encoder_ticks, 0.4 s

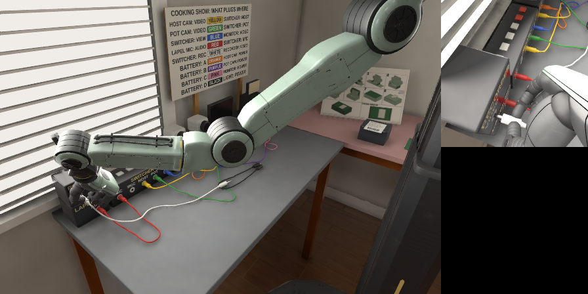R joints -42 45 53 -25 -96 150, 683 393 101, 48 31 -82, -12 -90 -41, 0, tips 23 42 128, 24 67 131, 8 54 75, -14 52 67. Torso joints 665. Base. Camera 24 727 635, 46 -75 -48, -85 -53 1
1573,2564,2650,1759,961,3754,0,23,42,128,24,67,131,8,54,75,-14,52,67,665,0,0,2048

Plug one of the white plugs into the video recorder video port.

1584,2589,2602,1760,987,3756,0,27,63,116,29,47,117,8,54,76,-14,52,66,665,0,0,2048
